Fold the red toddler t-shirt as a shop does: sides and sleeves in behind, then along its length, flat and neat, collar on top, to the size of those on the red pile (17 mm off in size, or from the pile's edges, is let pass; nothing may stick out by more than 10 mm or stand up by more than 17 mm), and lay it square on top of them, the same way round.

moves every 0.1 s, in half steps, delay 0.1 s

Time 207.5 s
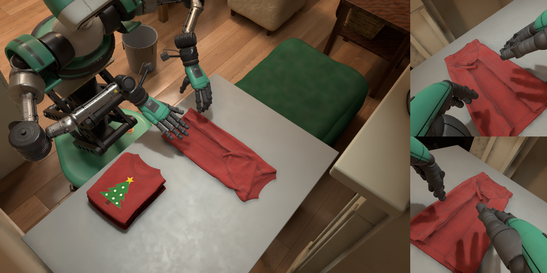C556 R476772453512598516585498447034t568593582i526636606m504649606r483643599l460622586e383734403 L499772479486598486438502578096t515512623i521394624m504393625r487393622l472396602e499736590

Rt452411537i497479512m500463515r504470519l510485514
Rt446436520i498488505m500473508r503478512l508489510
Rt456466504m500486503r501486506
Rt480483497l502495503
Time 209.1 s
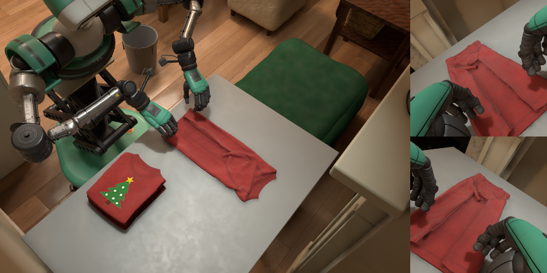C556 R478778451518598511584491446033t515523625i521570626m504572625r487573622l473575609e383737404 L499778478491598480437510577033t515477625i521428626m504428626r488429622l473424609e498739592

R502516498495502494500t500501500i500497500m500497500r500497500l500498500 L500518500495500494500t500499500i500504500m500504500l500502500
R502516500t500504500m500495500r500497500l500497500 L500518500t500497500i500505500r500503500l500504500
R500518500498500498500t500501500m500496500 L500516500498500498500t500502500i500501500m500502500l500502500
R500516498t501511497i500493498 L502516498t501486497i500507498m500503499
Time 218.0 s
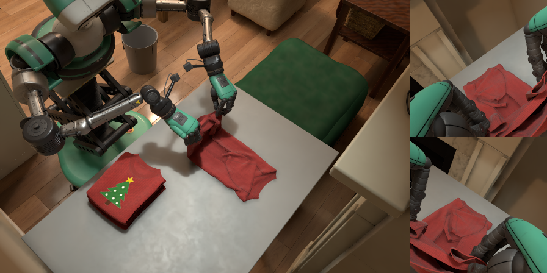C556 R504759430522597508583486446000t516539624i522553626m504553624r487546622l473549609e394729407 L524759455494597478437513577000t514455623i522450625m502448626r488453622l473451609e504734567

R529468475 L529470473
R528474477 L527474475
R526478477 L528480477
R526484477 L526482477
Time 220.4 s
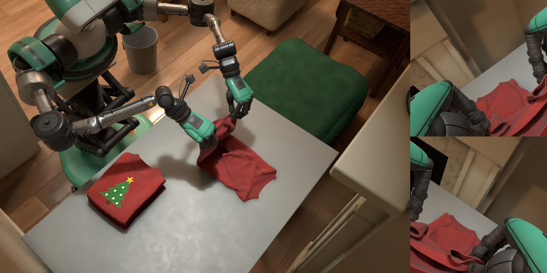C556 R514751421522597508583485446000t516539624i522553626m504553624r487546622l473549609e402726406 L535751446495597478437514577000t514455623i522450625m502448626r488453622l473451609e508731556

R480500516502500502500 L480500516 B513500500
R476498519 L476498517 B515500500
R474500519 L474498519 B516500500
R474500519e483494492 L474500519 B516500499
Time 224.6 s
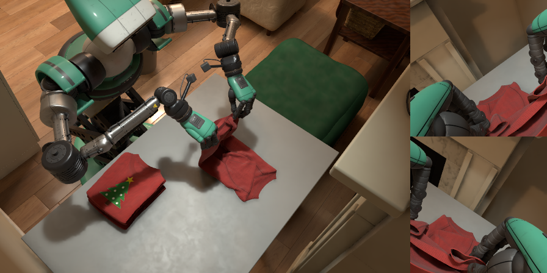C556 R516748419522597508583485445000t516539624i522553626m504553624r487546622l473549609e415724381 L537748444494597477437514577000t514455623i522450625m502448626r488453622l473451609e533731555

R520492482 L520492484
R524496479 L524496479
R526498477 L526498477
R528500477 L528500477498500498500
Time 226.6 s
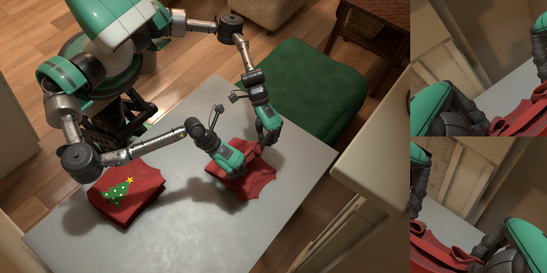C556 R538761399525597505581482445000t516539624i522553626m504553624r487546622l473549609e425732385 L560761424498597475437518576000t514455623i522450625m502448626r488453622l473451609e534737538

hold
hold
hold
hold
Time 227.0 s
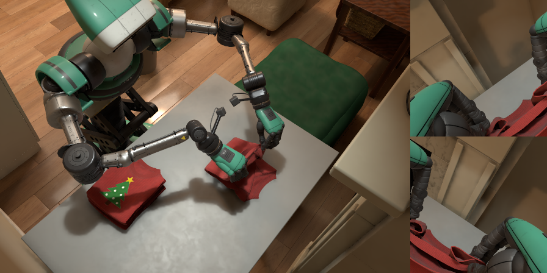C556 R539763399525597505581482445000t516539624i522553626m504553624r487546622l473549609e425732385 L561763423498597474437519575000t514455623i522450625m502448626r488453622l473451609e534737538

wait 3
L500500500
R504506498 L504506498
R507512493 L508512495
R509518491 L511518493
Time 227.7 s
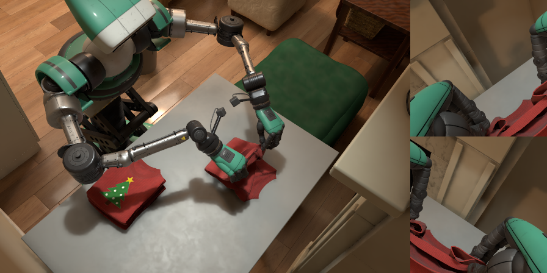C556 R540764398525597505581482445000t516539624i522553626m504553624r487546622l473549609e426733385 L562764423498597474437519575000t514455623i522450625m502448626r488453622l473451609e534738537

R511518491e504502502 L513520491
R511522491e504502502 L511520491
R511522491500500498500 L511522491
R513524491 L513524489
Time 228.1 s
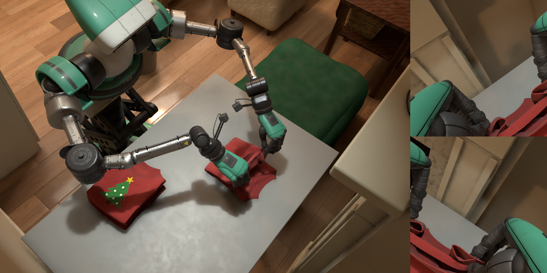C556 R542769396526597505581481445000t516539624i522553626m504553624r487546622l473549609e427733385 L565769421498597474437519575000t514455623i522450625m502448626r488453622l473451609e534740535

R513526489 L515528488
R513528489 L515528488
R513528487 L515528488
R513528489 L513528489
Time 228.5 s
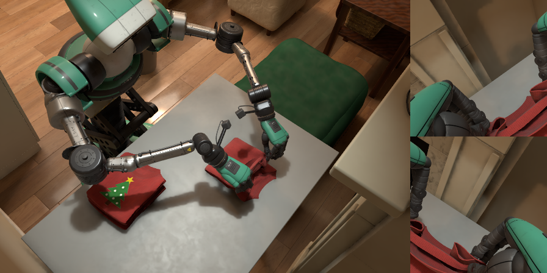C556 R545774394526596505581481445000t516539624i522553626m504553624r487546622l473549609e428736386 L567774418498597474437519575000t514455623i522450625m502448626r488453622l473451609e534742532

R513528489 L513530491
R513526491 L511528491e499500486
R511524491 L509524491e499500486
R507524491 L509520493500498500500
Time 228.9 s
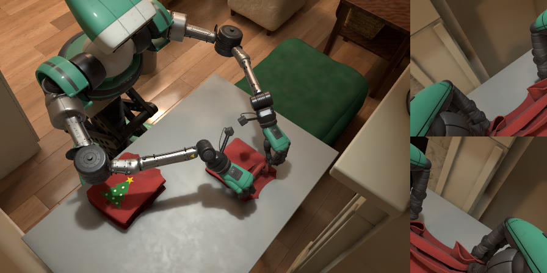C556 R547779391526597505581481445000t516539624i522553626m504553624r487546622l473549609e430739388 L570780416498597474437519575000t514454623i522450625m502448626r488453622l473451609e533743530

R507522493 L507522493
R508520495 L507520493
R508518495 L507520493
L504512498
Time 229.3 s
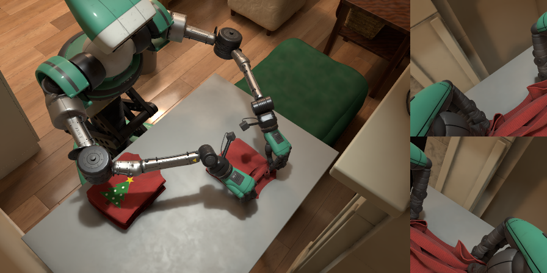C556 R549784390526597505581481445000t516539624i522553626m504553624r487546622l473549609e432741389 L572784415498597474437519575000t514454623i522450625m502448626r488453622l473451609e533745527

hold
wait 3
R500500500
R498498502 L498496500
R494486505500498500500 L494486503502502500500
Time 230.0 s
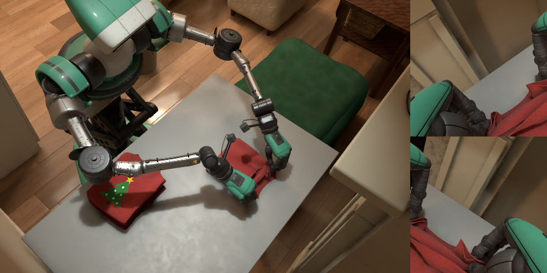C556 R549784390526596505581481445000t516539624i522553626m504553624r487546622l473549609e432741389 L572785415498597474436519575000t514454623i522450625m502448626r488453622l473451609e533745527

R491474507500498502500 L491474507
R487468509 L489466509
R487468511502500502500 L487466511502500502500
R485468514502500502500e491480493 L487466511
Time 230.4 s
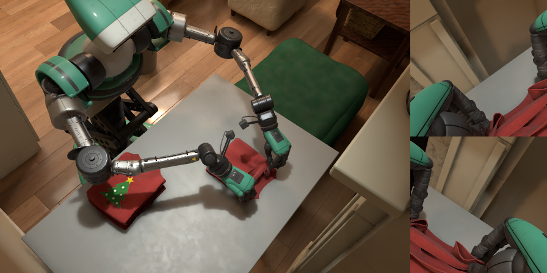C556 R547780391525597505582482446000t516539624i522553626m504553624r487546622l473549609e430739388 L570780416498597475437518576000t514454623i522450625m502448626r488453622l473451609e533743529

R485466514 L483464512
R483464514500498502500 L483464514500502502500
R481462514 L482462516
R482462516500500502500 L480460516
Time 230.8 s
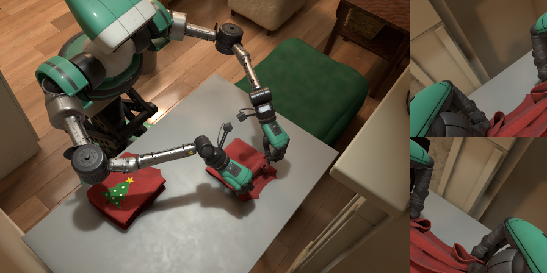C556 R544773394524597506582483446000t516539624i522553626m504553624r487546622l473549609e428735386 L567773419496597476437516576000t514454623i522450625m502448626r488453622l473451609e534740532

R480462518 L478460518
R478460518 L478460520
R476460521502500502500 L476460521502500502500
R474460523 L474460523e502478520
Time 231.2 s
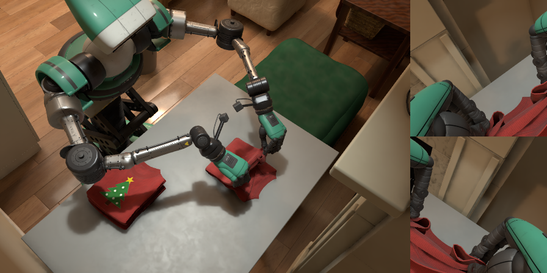C556 R540765398524597506582483446000t516539624i522553626m504553624r487546622l473549609e426732385 L562765423496597476437516576000t514454623i522450625m502448626r488453622l473451609e534738536

R472460523 L470460523
R470460523500498502500 L469460527
R469460527e487478495 L469460527502502502500
R469460527e485476496 L469462527
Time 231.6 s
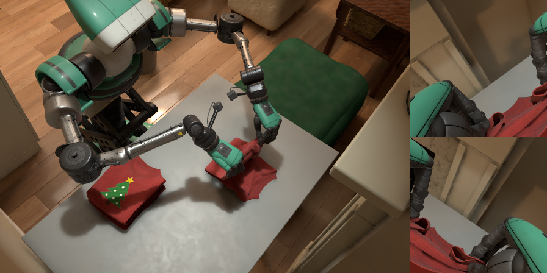C556 R533756403523597507583485446000t516539624i522553626m504553624r487546622l473549609e423729384 L556756428495597477437515576000t514454623i522450625m502448626r488453622l473451609e535734541

R467466528502500502500 L467464528
R467470530 L465466530
R465474530 L465472532
R465476530 L465476532
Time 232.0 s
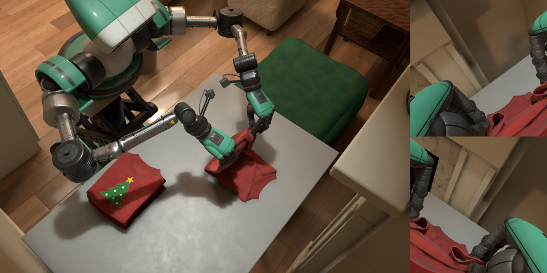C556 R528750408522597508583486446000t516539624i522553626m504553624r487546622l473549609e420726383 L550750434495597478437514577000t514454623i522450625m502448626r488453622l473451609e534732546

R465478530 L463478532
R465480530 L463482530
R465484530 L465484530
R467490530e488488497 L467488530
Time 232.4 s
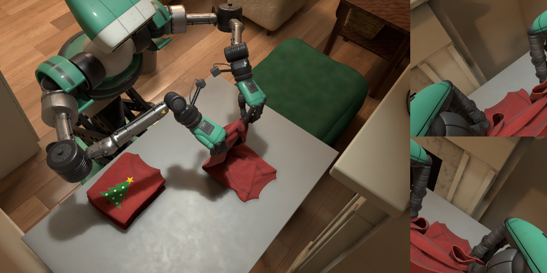C556 R520746415522597508583486446000t516539624i522553626m504553624r487546622l473549609e417724382 L542746440495597478437514577000t514454623i522450625m502448626r488453622l473451609e534731551

R469496527 L467494530e495490527
R469500526 L467502528
R469506526 L469506526
R472512523 L474512523
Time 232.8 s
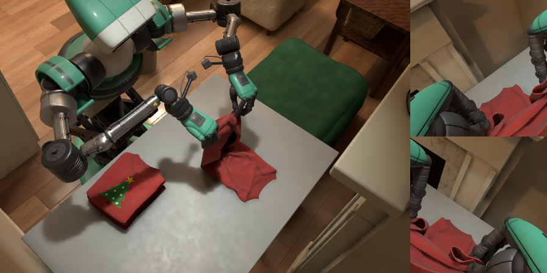C556 R514746420522597508583485446000t516539624i522553626m504553624r487546622l473549609e414723381 L535745446495597478437514577000t514454623i522450625m502448626r488453622l473451609e532730557

R478516518 L478516518
R485522514 L483522514
R489526509 L489526511
R494518505500500502500 L495518507
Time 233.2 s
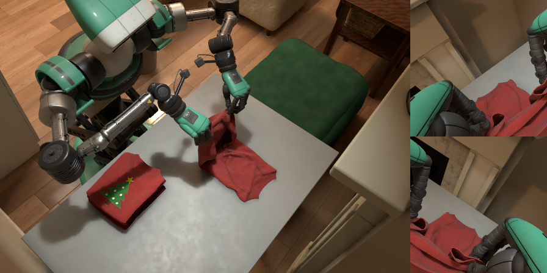C556 R510749424522597508583486446000t516539624i522553626m504553624r487546622l473549609e413725381 L531749449494597478437514577000t514454623i522450625m502448626r488453622l473451609e531731561

hold
R500500500
hold
hold
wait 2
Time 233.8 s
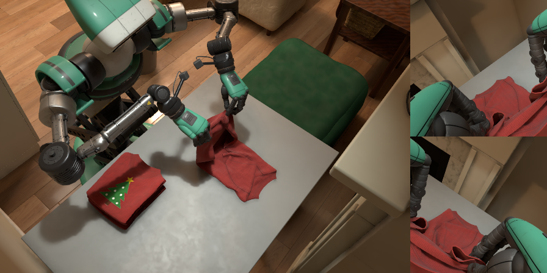C556 R509751424521597508583486446000t516539624i522553626m504553624r487546622l473549609e413725381 L531751450494597478438514577000t514454623i522450625m502448626r488453622l473451609e531732561

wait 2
R508496495 L507496493
R515492488 L515494486500500502500
R520490484 L520492482
R520492484 L520494482
R520494484 L522496482
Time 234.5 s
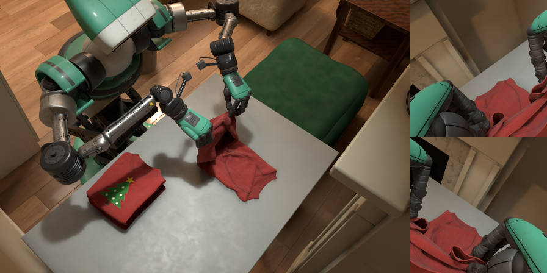C556 R513750421521597508583487446000t516539624i522553626m504553624r487546622l473549609e414725381 L535750447493597478437513577000t514454623i522450625m502448626r488453622l473451609e532732558

R522496482502500500500e504494502 L522498482
R526498479 L524498479502500502500
R528498477502500502500 L526498477502500504500
R528500477502498504500 L529500475502500504500
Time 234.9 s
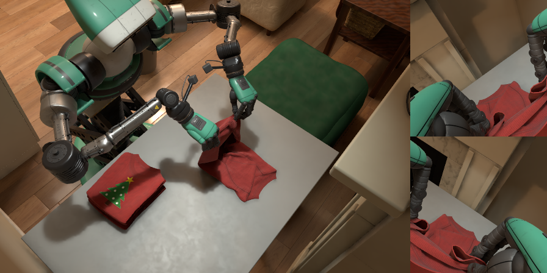C556 R517749418521597509583487446000t516539624i522553626m504553624r487546622l473549609e416724382 L539749443492597479437512577000t514454623i522450625m502448626r488453622l473451609e533732553

R527500475504498504500 L529502475502500504500
R527506475 L529506475502500504500
R527512475502500502500 L529512475502500504500e503496474
R528520477502500504500 L527520475504502504500
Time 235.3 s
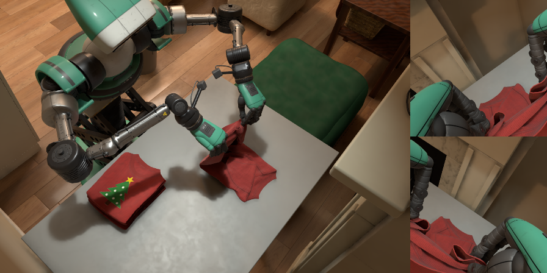C556 R523750413518598512584491446000t516539624i522553626m504553624r487546622l473549609e419726382 L545750438489598481437508577000t514454623i522450625m502448626r488453622l473451609e534732547

R528522477504500504500 L528522477
R526524479504498504500 L526524477502500502500
R522524480504498504500 L524524479502500504500
R520522482 L522524482504502504500
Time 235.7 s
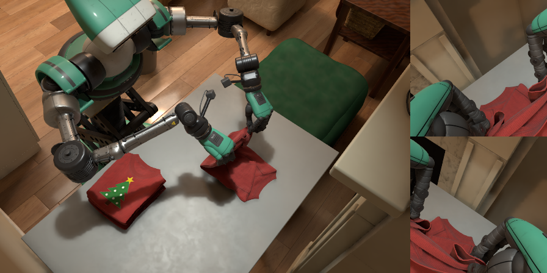C556 R529755408515598515585495447000t516539624i522553626m504553624r487546622l473549609e422728384 L550755433487598483438505578000t514454623i522450625m502448626r488453622l473451609e535733542

R520522482502500502500 L520524482504502504500
R518522484502500504500 L518522484
R517522486502500504500 L517522486502500502500
R515520488502498502500 L515520488502500502500
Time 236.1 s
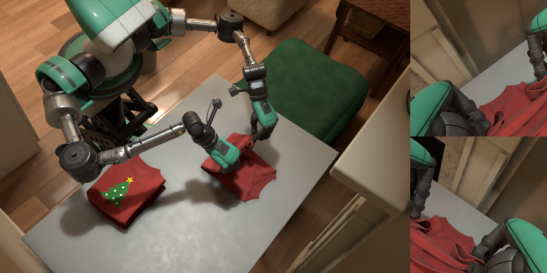C556 R532760404512598517585498447000t516539624i522553626m504553624r487546622l473549609e425730385 L555760430484598486438501579000t514454623i522450625m502448626r488453622l473451609e535734537

R513520489502498502500e508502503 L513520487502500504500
R513520489502500502500 L513522489
R511518491502500502500 L511520489502500502500
R507512493 L508512495
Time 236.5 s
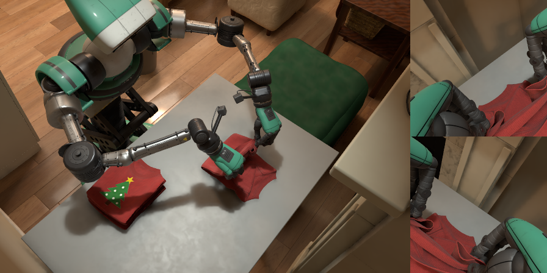C556 R535764402511598518585500448000t516539624i522553626m504553624r487546622l473549609e427731385 L557765427482598488439499579000t514454623i522450625m502448626r488453622l473451609e534736534

R502504498
hold
hold
hold
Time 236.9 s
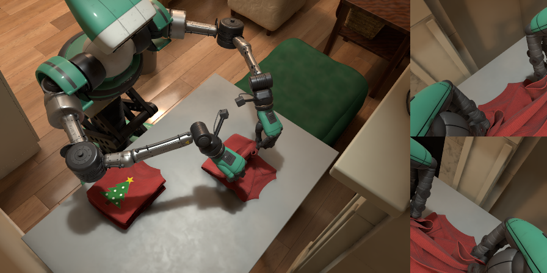C556 R536765402510598519585501448000t516539624i522553626m504553624r487546622l473549609e427731386 L558766427482598488438498579000t514454623i522450625m502448626r488453622l473451609e534736533

hold
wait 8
R504504498500500502500 L506506495500502502500
R507512493502500504500 L509512491
R511518489 L513516489502502502500
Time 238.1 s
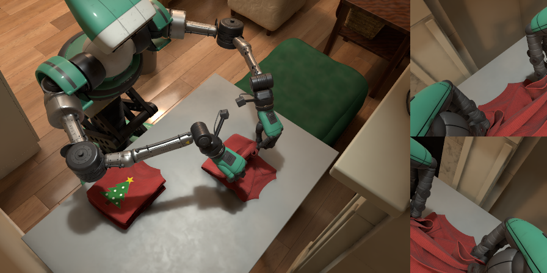C556 R537767401509598519585502448000t516539624i522553626m504553624r487546622l473549609e428732386 L559767426481598489439498579000t514454623i522450625m502448626r488453622l473451609e534737532

R513518487502500502500 L513518489502500502500
R513518489502498504500 L513520489502500504500
R515522488504500504500 L515522486502502504500
R515524486504500504500 L517524486
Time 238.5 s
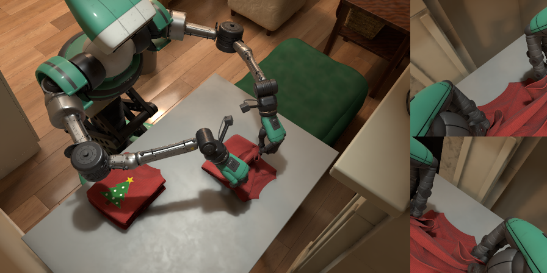C556 R539771398507597522585505448000t516539624i522553626m504553624r487546622l473549609e431733388 L562771423479597491440495580000t514454623i522450625m502448626r488453622l473451609e534738528

R515526486 L515526486502502502500
R515524486502500504500 L515526488504500504500
R513524489502500504500 L513524487504500504500
R511524491502498504500 L513522489e495498476
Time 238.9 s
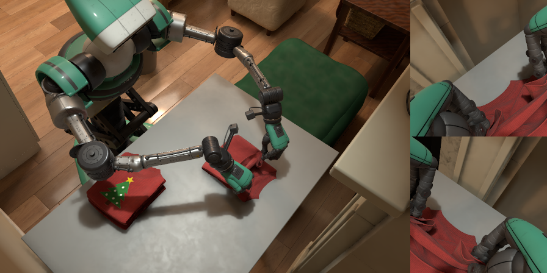C556 R542776396504597524585509449000t516539624i522553626m504553624r487546622l473549609e434736390 L565776420477597493441491580000t514454623i522450625m502448626r488453622l473451609e532739522

R511522491502498502500 L511522491502502502500
R509518493502500502500 L509518491502502502500
R507516493502500502500 L507518493502500504500
R506510495 L504510496
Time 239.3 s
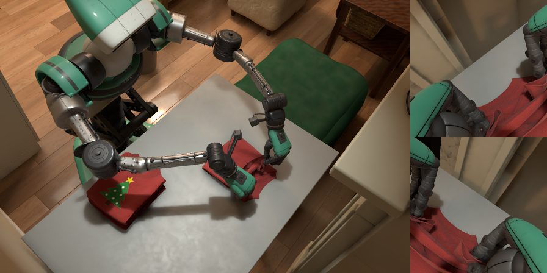C556 R544780394502597526586511450000t516539624i522553626m504553624r487546622l473549609e437737392 L567780419475597495442489580000t514454623i522450625m502448626r488453622l473451609e531740518

L502504500500500500500
hold
hold
L500498500
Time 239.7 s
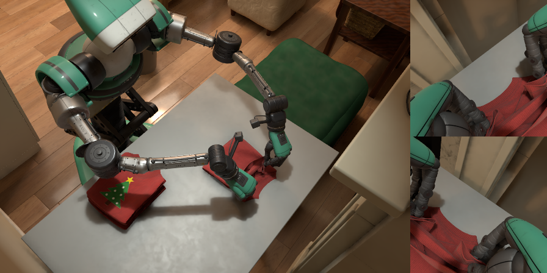C556 R544781394502597526586511450000t516539624i522553626m504553624r487546622l473549609e437737392 L567781418475597495442489580000t514454623i522450625m502448626r488453622l473451609e531740518

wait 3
R500504500 L500502500
R500508498 L502508498
R502512498 L502512498
R502510498 L502510498
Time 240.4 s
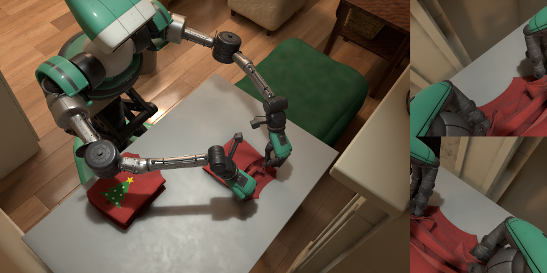C556 R545782394502597526586512450000t516539624i522553626m504553624r487546622l473549609e437738392 L567782418475597495441489580000t514454623i522450625m502448626r488453622l473451609e531740517

R502506498
L500502500
hold
hold
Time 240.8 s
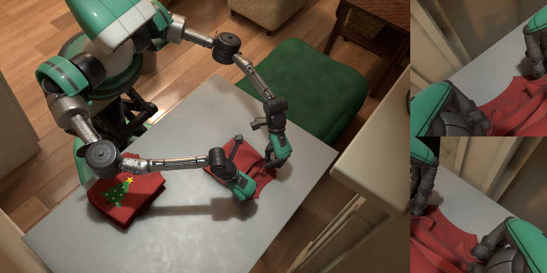C556 R545783393502597526586512450000t516539624i522553626m504553624r487546622l473549609e437739392 L568783418475597495442489580000t514454623i522450625m502448626r488453622l473451609e531741517

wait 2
R502500500t504532483i497480490m500493496r500502500l499501500 L502498500500498498500t505473485i497519491m502510495r500499500l499499500
R504500500498500498500t501517492i498493496m500501499r500508500l499505500 L504498498t503489494i499506497m502501498r499492501l499495500
R504500498498502496500t500496499i499510500m500511501r500517500l498518501 L504500498498498496500t502510500i500490500m501489499r500484501l498481501
R504498498498502496500t499486500i499514500m500513501r500517500l500518500 L504500496496498496500t501519502i499485500m501484501r500483500l500480501
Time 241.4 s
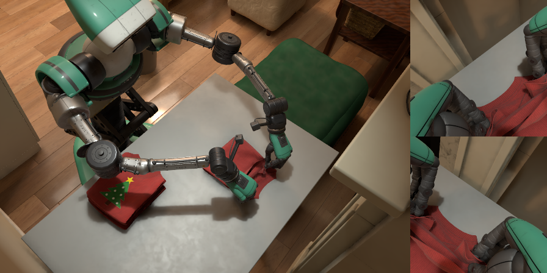C556 R546784393503597525586510449000t515541623i521556626m504557624r487554622l471555610e438739392 L568783417476597494441490580000t515455622i522447626m503445625r487445622l471444610e531741517

R504498496498500496500t500483501i500514499m500513501 L506500497496498496500t500522502i499485501m501485500r501488500l501486500
R506498497496500496500t499488501i500508499m500506500r500507500l501506499 L506498495498500496500t500513502i499490500m501493500r500493499l502495499
R504500496496502496500t500496501i500502500l501503500 L506498495498500496500t500504500
R504500498496502496500 L504498496498500496500m500501500
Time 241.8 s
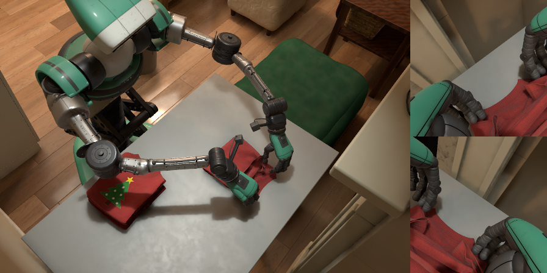C556 R547783392506597522586507449028t515525624i521568625m504568625r487567622l472569609e437739392 L570783417479597492440493580027t515474625i521433626m504432625r487433622l473431610e531741517

R504498498498502496500t500501500i500499500 L502500498496498496500
R502498498498500496500 L500500500496498496500
hold
L500498500
